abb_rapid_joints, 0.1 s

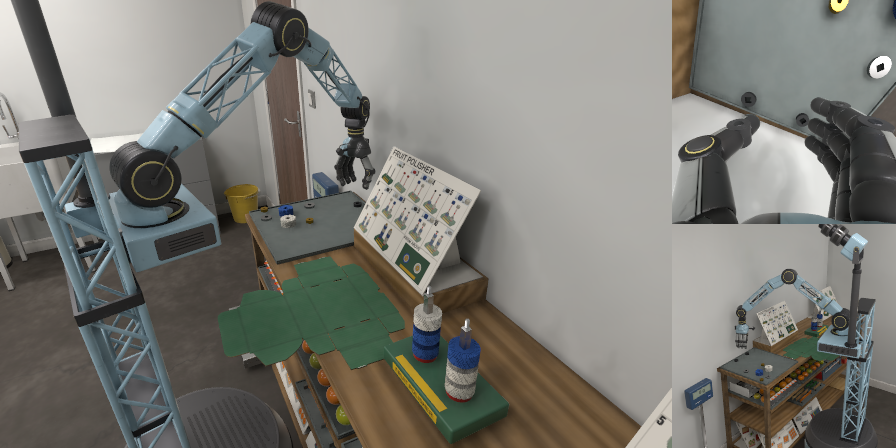R joints -2 50 17 84 -18 50 -75, 809 172 148, -1 -1 -100, -18 98 0, 66, tips 0 -45 176, 30 43 178, 0 44 178, -30 43 178. Torso joints 630. Base. Camera -86 -1053 740, 48 75 -45, 83 -56 -5
MoveAbsJ [-2.1,50.2,17.2,83.8,-17.5,49.6,-75.2], vmax, fine, tool0;
g_MoveTo 65.9;
Set_thumb [0.0,-45.4,176.0];
Set_index [30.3,43.1,178.0];
Set_middle [0.0,43.8,178.1];
Set_ring [-30.3,43.1,178.1];
Set_torso [630.3];
Set_base [0.0,0.0,0.0];

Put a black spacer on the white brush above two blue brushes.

MoveAbsJ [-4.6,55.9,17.7,76.7,-19.1,50.8,-77.5], vmax, fine, tool0;
g_MoveTo 66.5;
Set_thumb [0.0,-46.1,176.1];
Set_index [30.3,43.5,178.0];
Set_middle [0.0,44.3,177.9];
Set_ring [-30.3,42.7,178.3];
Set_base [0.0,-0.1,0.0];
